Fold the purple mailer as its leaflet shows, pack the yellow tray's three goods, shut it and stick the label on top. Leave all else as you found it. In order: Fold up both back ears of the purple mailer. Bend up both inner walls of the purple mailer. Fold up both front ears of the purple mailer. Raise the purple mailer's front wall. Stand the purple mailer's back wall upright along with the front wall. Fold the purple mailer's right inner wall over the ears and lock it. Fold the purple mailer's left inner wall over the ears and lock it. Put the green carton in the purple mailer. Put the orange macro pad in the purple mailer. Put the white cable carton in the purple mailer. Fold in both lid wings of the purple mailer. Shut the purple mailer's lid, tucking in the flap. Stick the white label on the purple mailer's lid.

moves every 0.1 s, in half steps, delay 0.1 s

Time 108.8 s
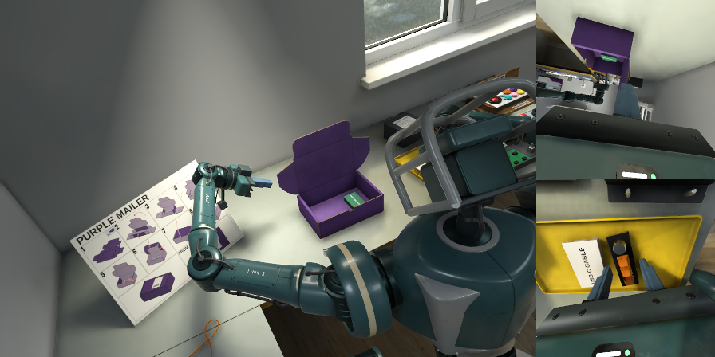C538 R609720501500600500559500419048e663663449 L467684474576557531462500593000e434665383

hold
hold
hold
R500500500500500500497
R500500500500500500496
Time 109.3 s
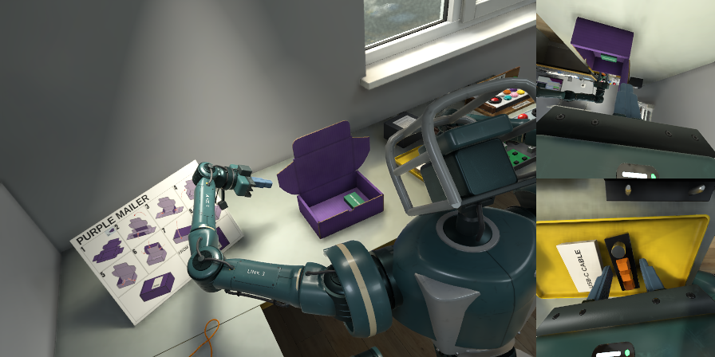C538 R609723501500600500559500419048e663664449 L467684474576557531462500593000e434665383

hold
R500500500500500500497
hold
R500500500500500500497
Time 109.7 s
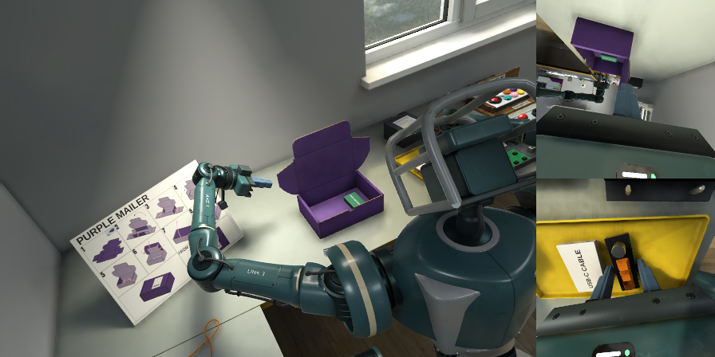C538 R609723501500600500559500419041e663664449 L467684474576557531462500593000e434665383

hold
R500500500500500500497
hold
R500500500500500500497
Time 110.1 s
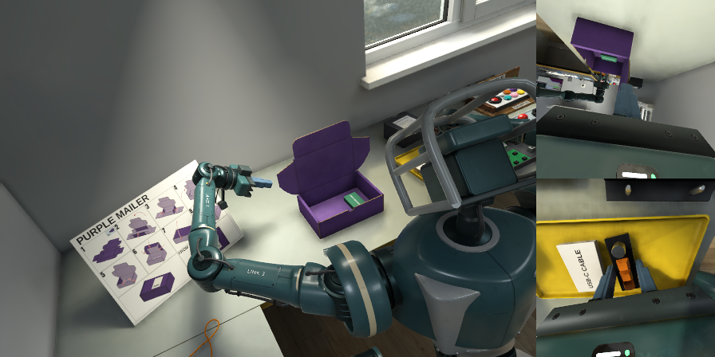C538 R609723501500600500559500419034e663664449 L467684474576557531462500593000e434665383

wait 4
R486454497500494500500
R465414494500484500500
R425420486500466500500
R392450478500450500500
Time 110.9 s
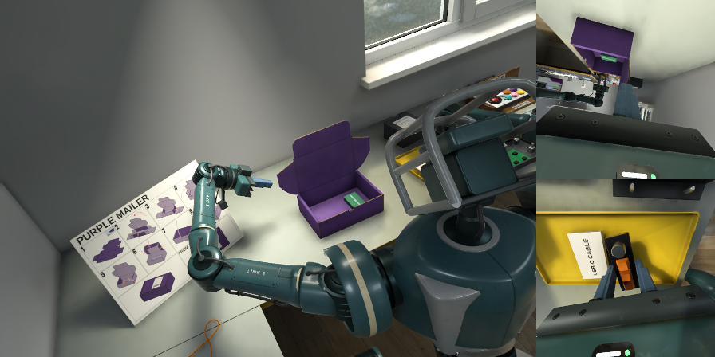C538 R605713500500600500563500422034e661660450 L467684474576557531462500593000e434665383

R377464474500444500500
R377464474500444500500e412474534
R377466474500442500500
R377468474500444500500
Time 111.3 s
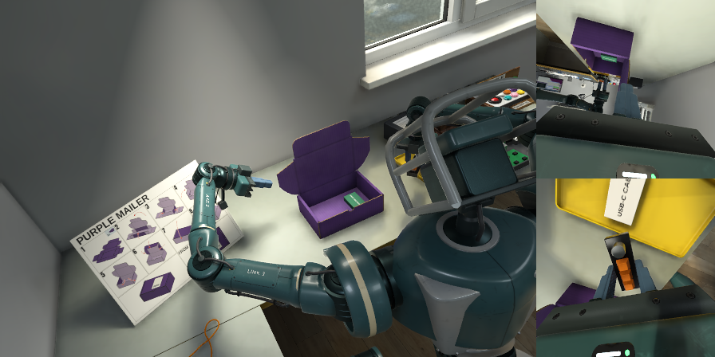C538 R580704495500600500588500453034e644656458 L467684474576557531462500593000e434665383

R376478470500448500500
R376488466500450502500
R375494464500450502500
R375498462500452500500
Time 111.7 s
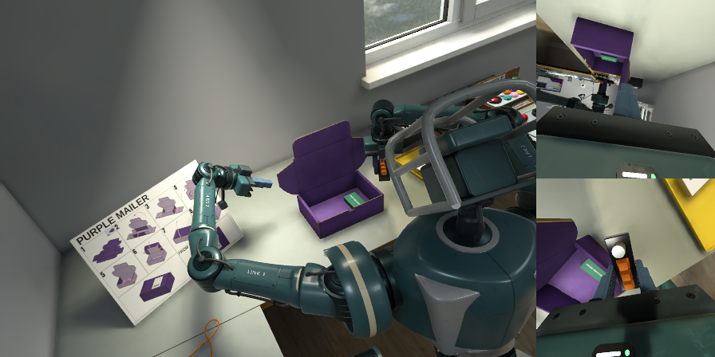C538 R552699488500600499600500493034e622653462 L467684474576557531462500593000e434665383

R375500462502452500500
R381506463501454502500
R412538473500466502500
R448576485500480500500
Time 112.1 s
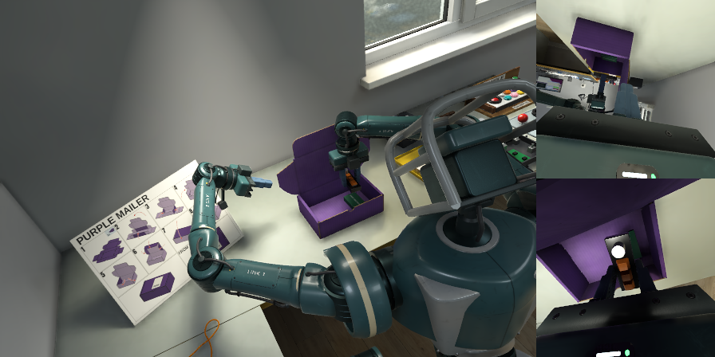C538 R525699480501600499596500530034e596653458 L467684474576557531462500593000e434665383

R481598495502492500500
R496598499
R502572500
R500540500
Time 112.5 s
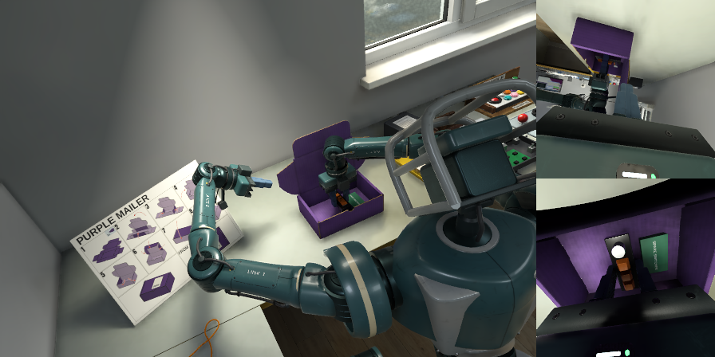C538 R518718478501600500592499538034e590663457 L467684474576557531462500593000e434665383

R500514500
R500502500
hold
hold
R500500500500500500510
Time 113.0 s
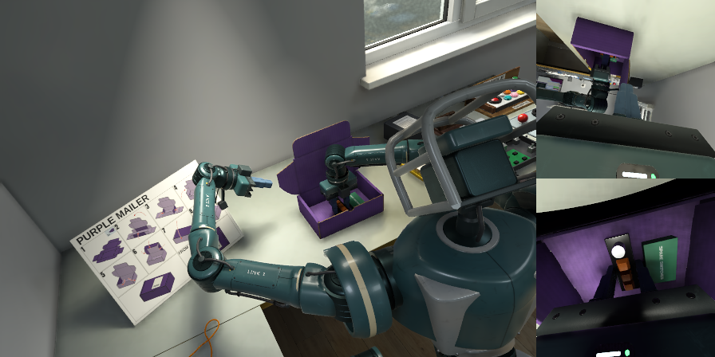C538 R518723478500600500593500538034e590665457 L467684474576557531462500593000e434665383

R500496500
R500474500
R500448500
R502438500
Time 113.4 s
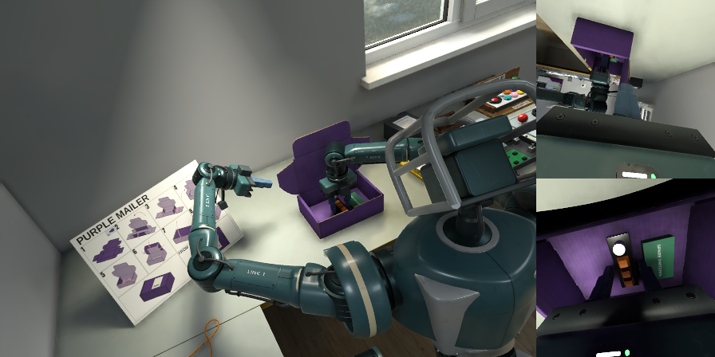C538 R518719478500600500592500538044e590664457 L467684474576557531462500593000e434665383

R502444500
R500466500
hold
R500500500
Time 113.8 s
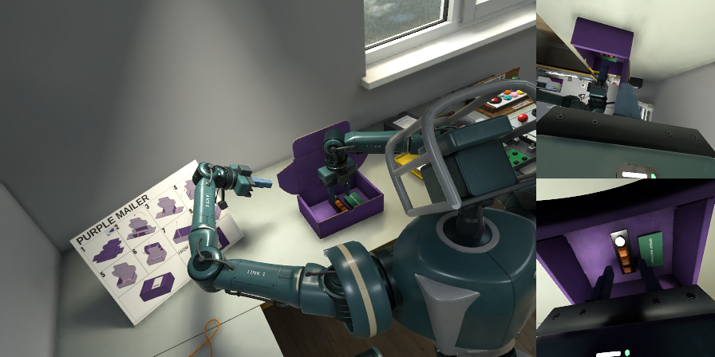C538 R518710478500600500592500538044e590658457 L467684474576557531462500593000e434665383

hold
R502494500500500500526
R511460505500504500500
R528430511500512500500
R565446522500528500500
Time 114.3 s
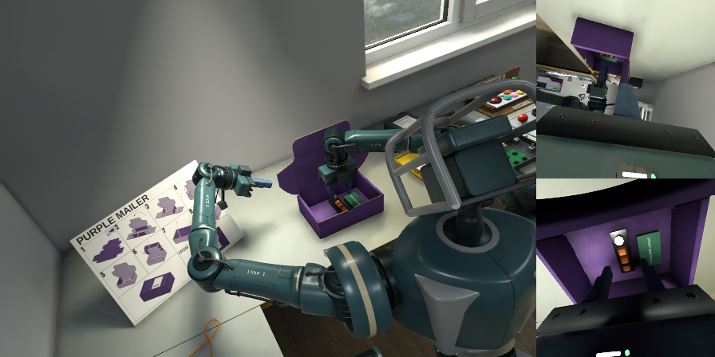C538 R519706478500600500593500537054e591656457 L467684474576557531462500593000e434665383

R599482532500542500500
R614498538498548500500
R616498538498548500500
R614500538500548500500
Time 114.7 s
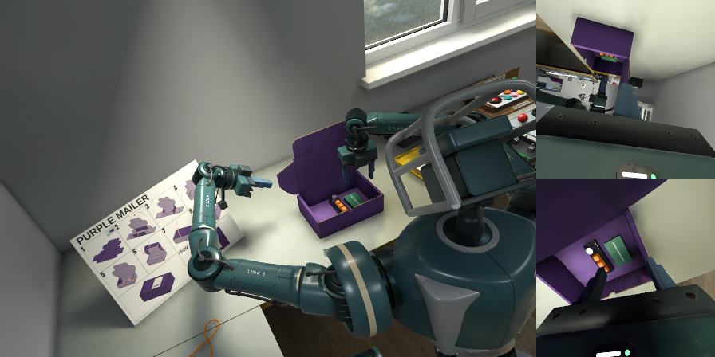C538 R538699485500600500600500510070e609653461 L467684474576557531462500593000e434665383

R613500542500548500500
R610500549500548500500
R606500556500548500500e573498489
R603504560498550500500e561500488
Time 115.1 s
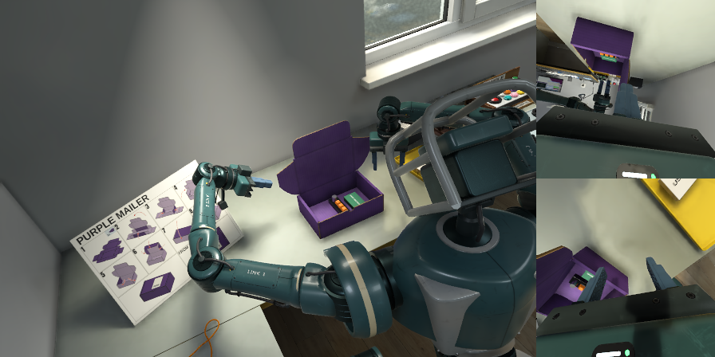C538 R563699494499600500596501473070e630654461 L467684474576557531462500593000e434665383

R602510562499554498500e550502487
R601522559500560498500
R599532559502564500500
R590546553500562500500
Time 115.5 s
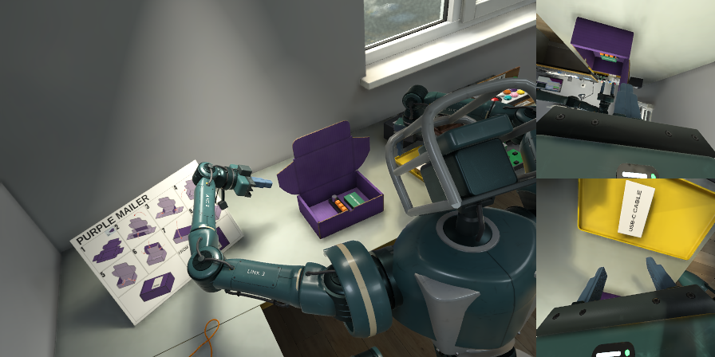C538 R583701506500600499581500441070e642654458 L467684474576557531462500593000e434665383

R574550543500552498500
R541532524500528498500
R513512507500508500500
R500500500
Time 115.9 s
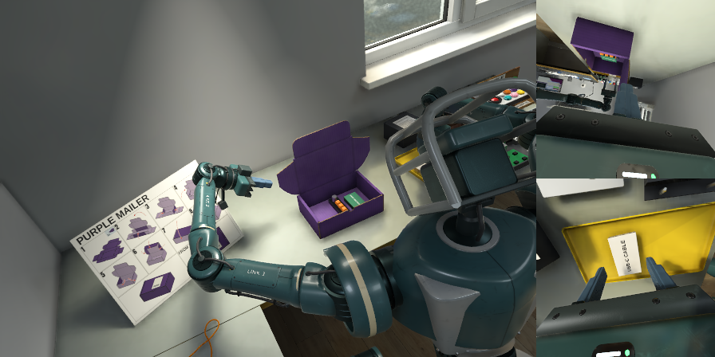C538 R602710516500600499549499413070e647659457 L467684474576557531462500593000e434665383

hold
hold
hold
R500524498500502500500
R501548496
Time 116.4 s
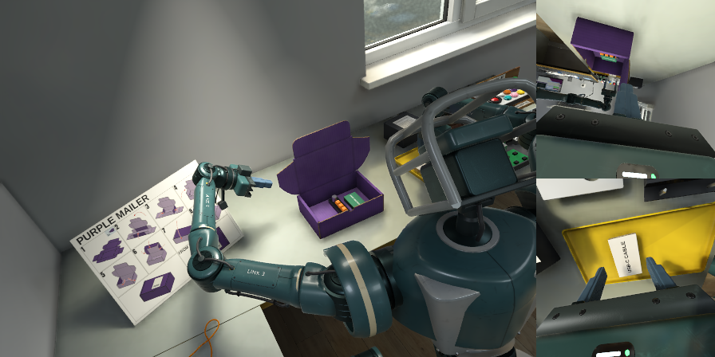C538 R602710516500600499548500412070e648659457 L467684474576557531462500593000e434665383

R501548496
R500532500
R500526500
R500526500
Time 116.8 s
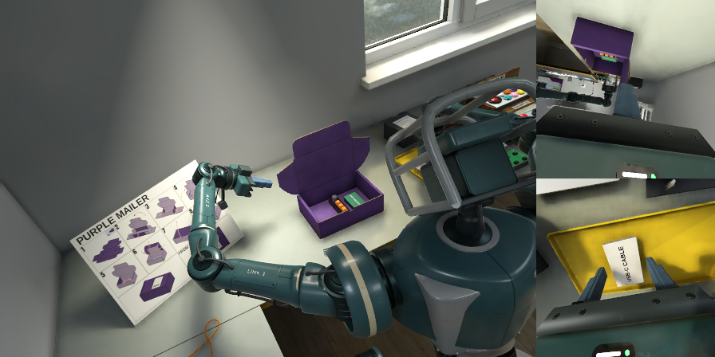C538 R602719516500600499547500412070e648663457 L467684474576557531462500593000e434665383

R500516500
hold
hold
hold
hold
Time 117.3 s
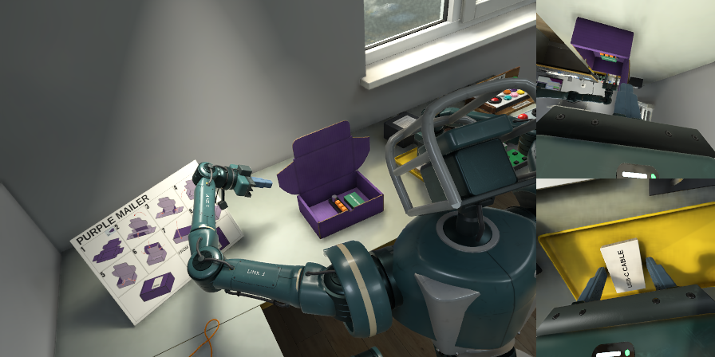C538 R602723516500600499547500412070e648664457 L467684474576557531462500593000e434665383

R500500500500500500497
hold
R500500500500500500497
hold
R500500500500500500497
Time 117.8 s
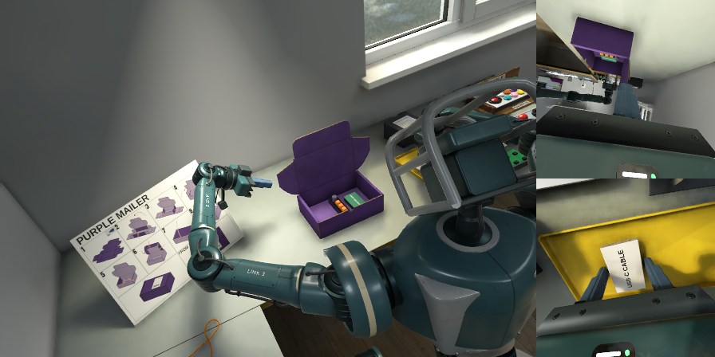C538 R602723516500600499547500412064e648664457 L467684474576557531462500593000e434665383

hold
R500500500500500500497
hold
R500500500500500500497
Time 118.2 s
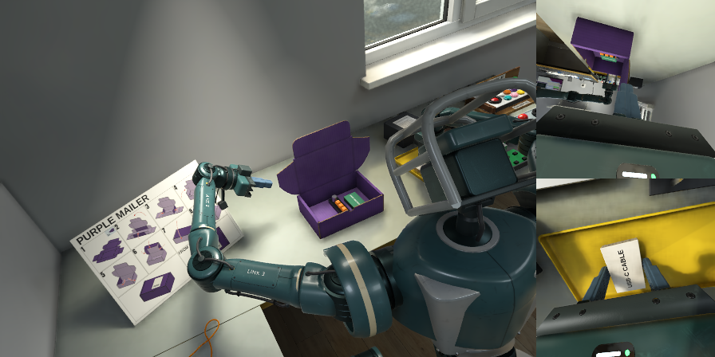C538 R602723516500600499547500412058e648664457 L467684474576557531462500593000e434665383

hold
R500500500500500500497
hold
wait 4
R491454496500494500500
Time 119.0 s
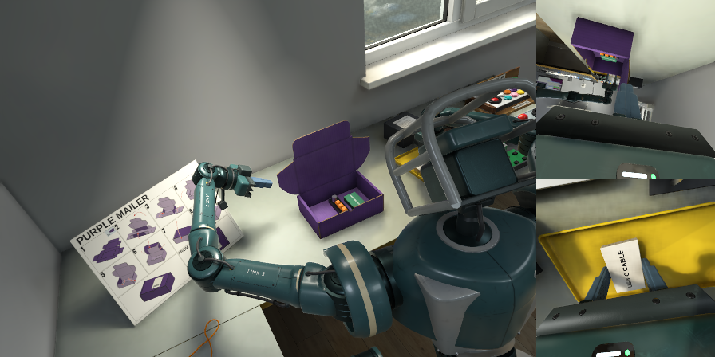C538 R602723516500600499547500412054e648664457 L467684474576557531462500593000e434665383

R476412488500486500500
R445412470500464500500
R421436454500446500500
R407448449500438500500
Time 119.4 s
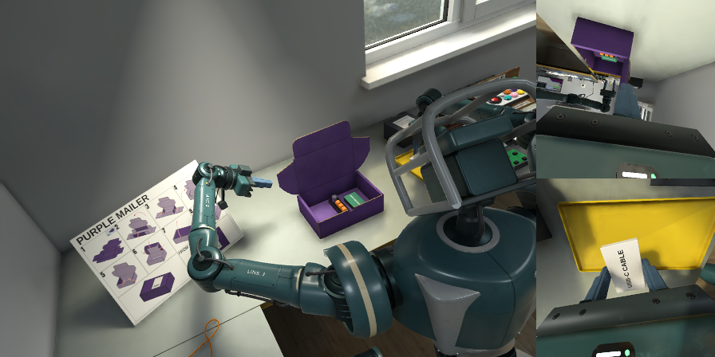C538 R593707511500600500564500423054e647659457 L467684474576557531462500593000e434665383

R404454446500438500500
R401470443500444500500e448478512
R399486441500450500500e444484511
R397496442498452500500e434490511
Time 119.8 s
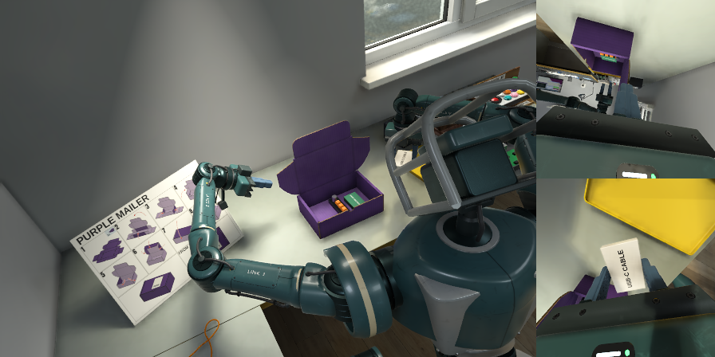C538 R572699499500600500591500458054e637654460 L467684474576557531462500593000e434665383

R396498444498454500500e428498509
R392500451500460500500e416500507
R387502456500464502500e405498502
R386500460500464502500
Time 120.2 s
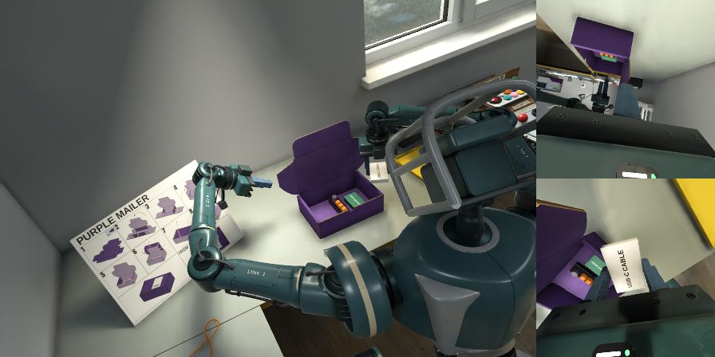C538 R548699487501600500600499490054e621652462 L467684474576557531462500593000e434665383

R386500460500464500500
R388500461502464500500
R386500462501464502500
R390502463500464502500
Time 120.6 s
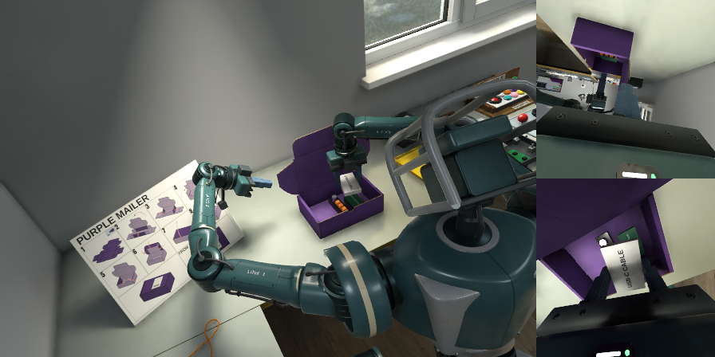C538 R523699479501600500598500518054e598652459 L467684474576557531462500593000e434665383

R397512465500468500500
R431548477502478500500
R471586491502490500500
R494598501
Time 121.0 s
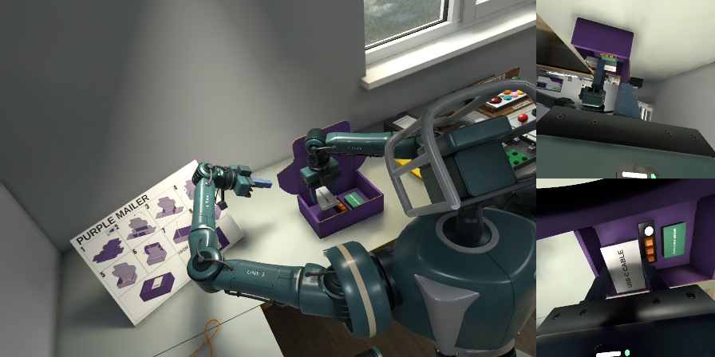C538 R505706472501600500593499538054e576655449 L467684474576557531462500593000e434665383

R498586500
R500560498
R502534500
R502514500
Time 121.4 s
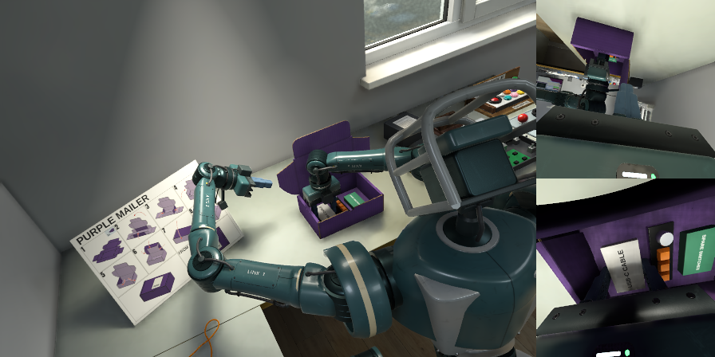C538 R505723472501600500593499538054e576664449 L467684474576557531462500593000e434665383

hold
hold
R500500500500500500510
R500496502
R500474502
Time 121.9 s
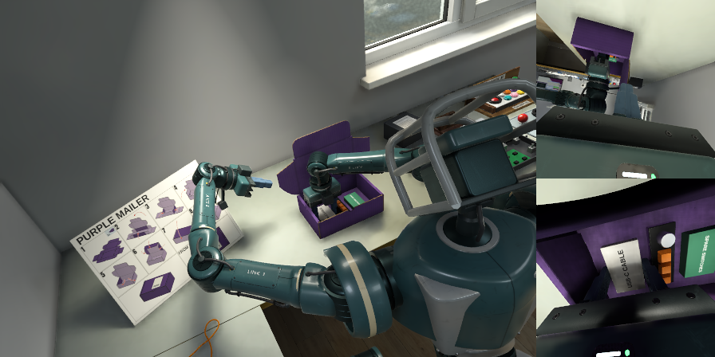C538 R505723472501600500593500538059e576665450 L467684474576557531462500593000e434665383

R500450500
R500438500
R500442500
R500466500
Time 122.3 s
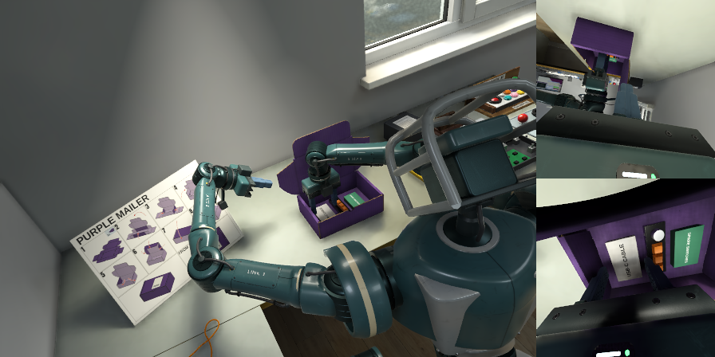C538 R505713472500600500593500538064e576660450 L467684474576557531462500593000e434665383

R500490500
R500500500
hold
R502492500500502500460 L501500502
R510458502498508501460 L507502512498500500500
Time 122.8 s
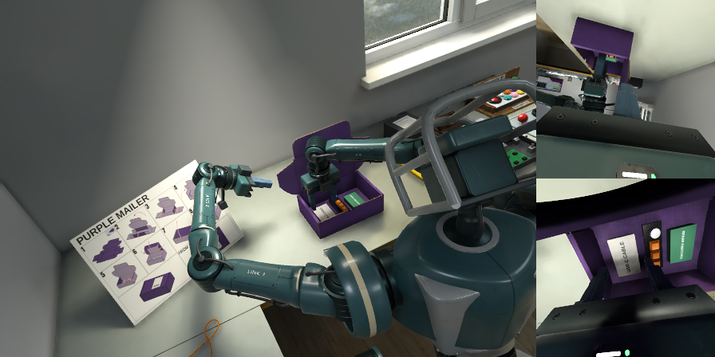C538 R505710472500600500593500538064e576658449 L467684474576557531462500593000e434665383

R523426508495520503460 L512504519
R550440516489544503460 L509502514
R573470522484566506460
R582486526482574508467
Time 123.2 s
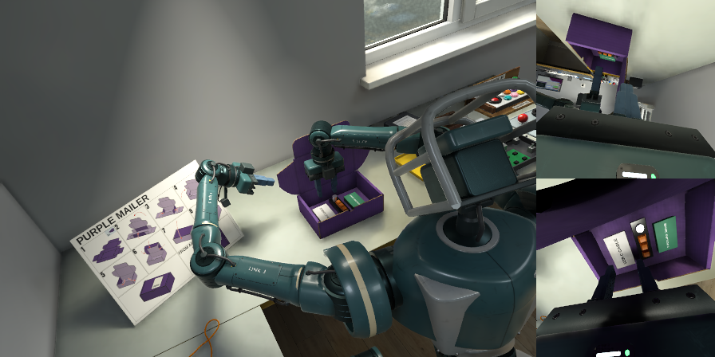C538 R510698474498600496598503521033e582653452 L469685477576557530462501593000e435665386

R582488526482576508500
R580488526482576506500
R582488526482574506500
R582486528482574508500
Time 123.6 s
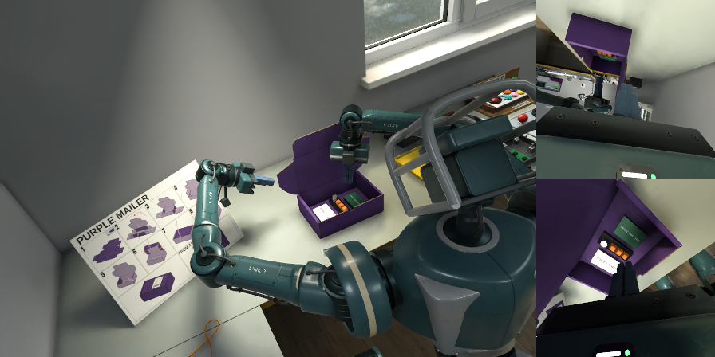C538 R528695480487598487593507464000e605654461 L469685477576557531462501593000e435665386

R581486530482576508500
R577486531480572507500
R571484538478564513500
R554482556474546531500
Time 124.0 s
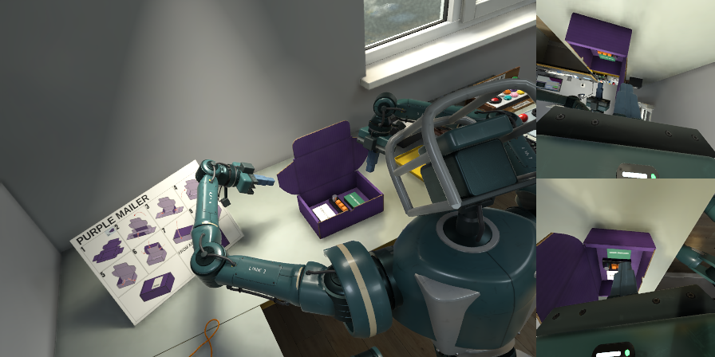C538 R546692486473595485559504419000e627656462 L469685477576557531462501593000e435665386

R539476575470526546500
R525476582473510553500
R518474580477502554500
R503478566481500547500
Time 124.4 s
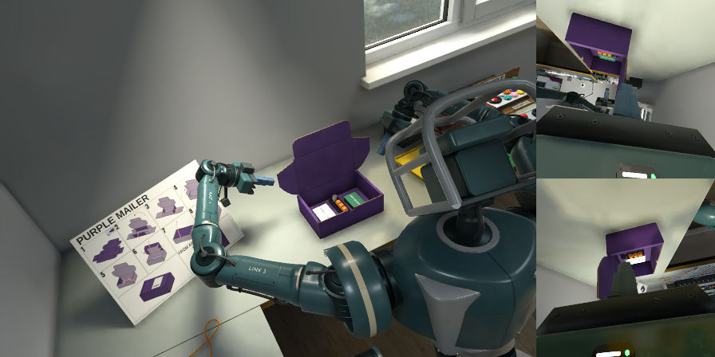C538 R556687501441577475538499407000e637663460 L469685477576557531462501593000e435665386

R481486543487500530500
R471494520495500513500
R482498508 L500500500
hold
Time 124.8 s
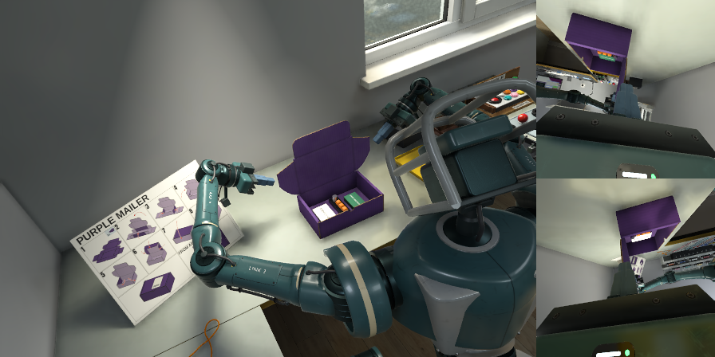C538 R554684511425557468538499408000e627666462 L469685477576557531462501593000e435665386

R500500500500500500500
hold
R496500501 L501502502
R489500503 L509502506
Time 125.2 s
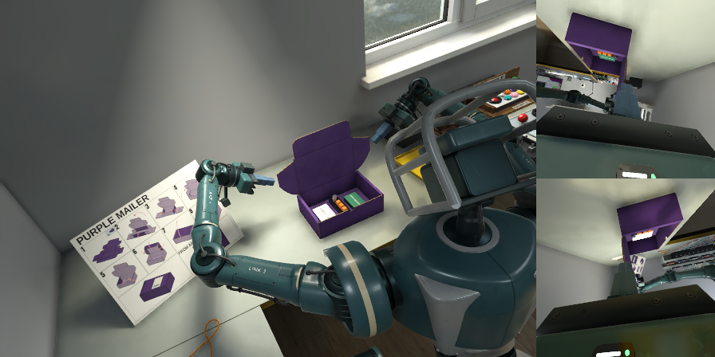C538 R553684511424557468538499408000e626666462 L469685477576557531462501593000e435665386

R483500502 L515504508498498500500
R484500498 L513502505
R492498498 L509500504500500500500
hold
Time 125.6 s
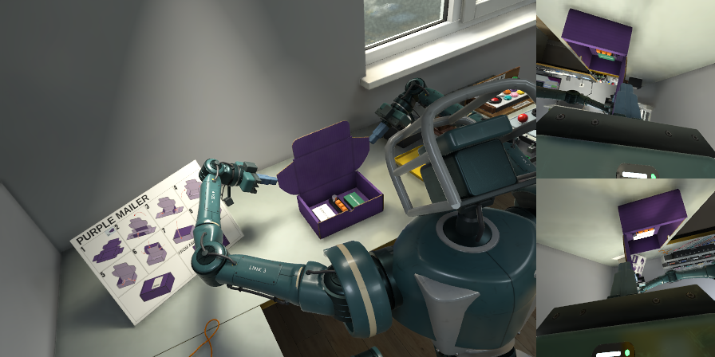C538 R550684512424557468538499408000e623666462 L471685478576558531461502592000e435666387

R495500497
hold
hold
R497500485 L513500489
R501500471 L520498476
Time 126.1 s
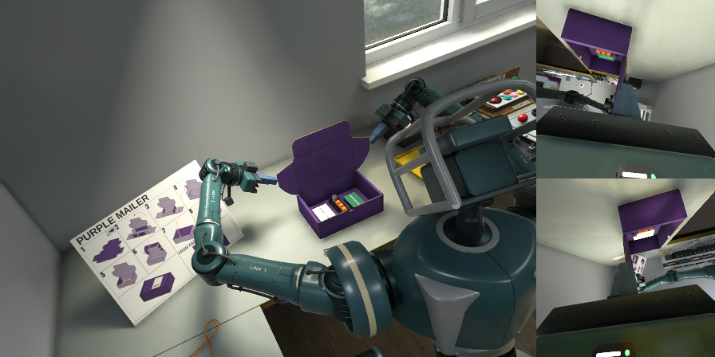C538 R550684512425557468538499408000e624666462 L471685478576558531461501592000e435666387

R500498459 L530498470
R495498453498498501500 L538498470
R486498447 L546498472
R480500446e535508492 L549498477
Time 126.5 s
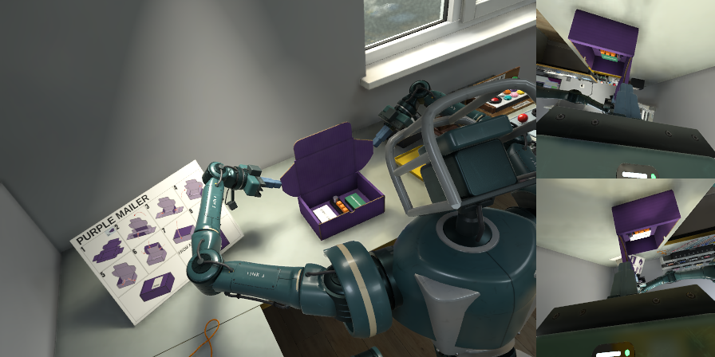C538 R552683505425558468538499407000e633669461 L475685472575558531461501592000e433666381

R479498452 L549498483
R475498459 L547500491
R471500466 L544500498
R475500477 L534500504
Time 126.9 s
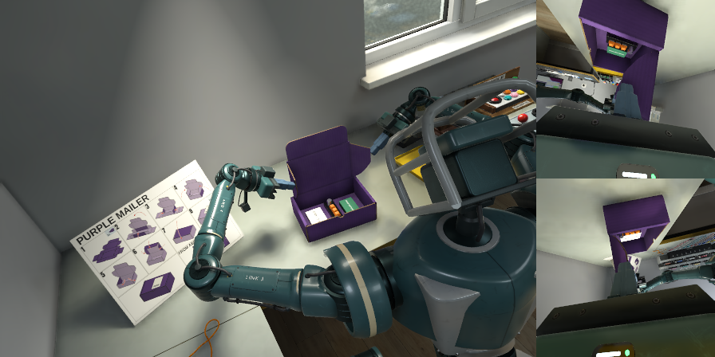C538 R547683495425557468538498408000e639670460 L486685468576558531461501592000e432666378

R502500507 L493500502
R534500539500500500540 L450500502500500500540e498494493
R541500559500500500540 L427500511500500500540
R531502569500500500540 L430500524500500500540
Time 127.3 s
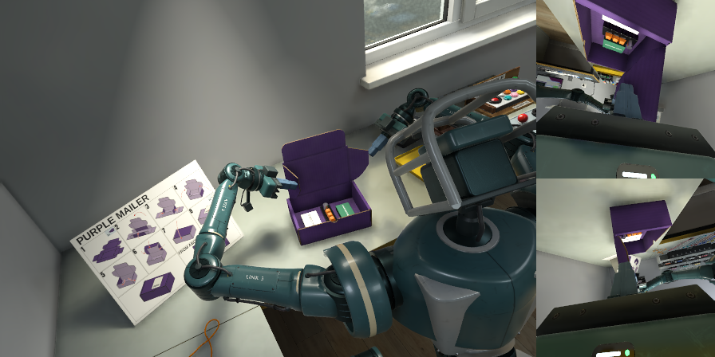C538 R548683496425557468538498408000e638670460 L484685469576558531461501592003e432666378

R500502568500500500540 L454502545500500500538
R474500557502500500534 L478504556500500500500
R476502531 L493502539
hold
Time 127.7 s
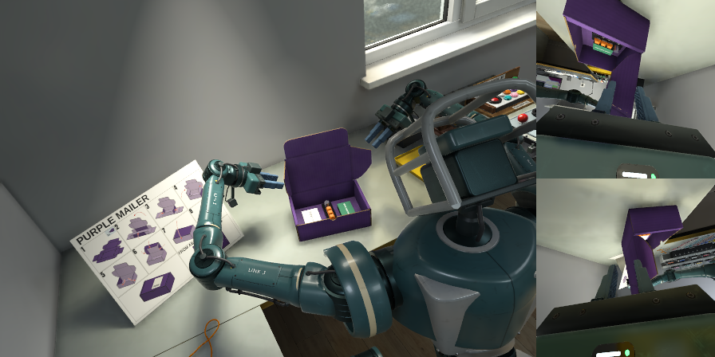C538 R549683510424557467539498408035e625666462 L474685478576557530462502592039e435666386

hold
hold
R500500500500502498478
R505500487500512500500 L500500502500506500500
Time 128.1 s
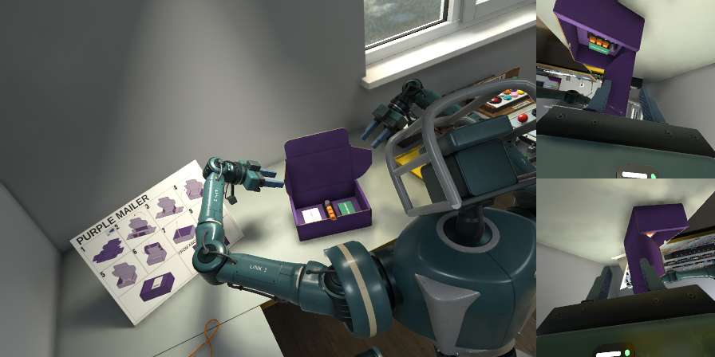C538 R548684511424557468539499408051e622665462 L474685479576557531462501592050e436666388

R513500472500520500500 L501500506500514500500
R519500465498526500500 L502498509500516500500
R515500456500530502500 L500500508500518500500
R511500445500534502500 L498502508500522500500
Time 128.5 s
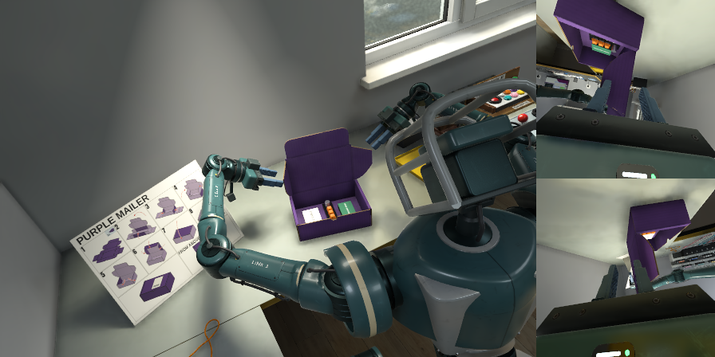C538 R550683506421558478526499403029e637669460 L474685481578557524469501595050e438666393

R510500441500536500500 L500502510500524500500
R504498441500532500495 L500500510500522500500
R481498458500522502500
R459500482498512501500e490488506 L500500502502504500500
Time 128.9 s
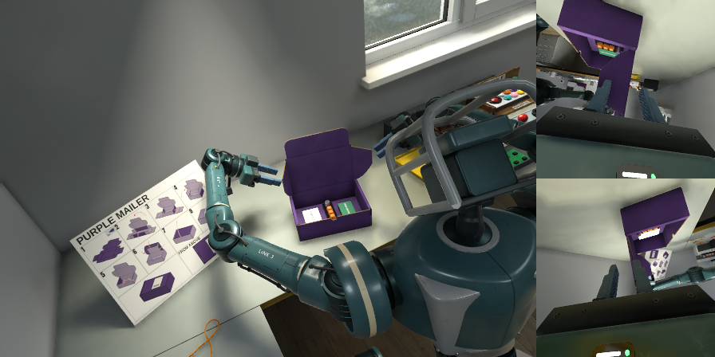C538 R552684495418557500499499400024e657670452 L473685483581557511486502599050e445665404

R446500495e467488519
R449500500500502500500
R469500501 L502500500
R488498499
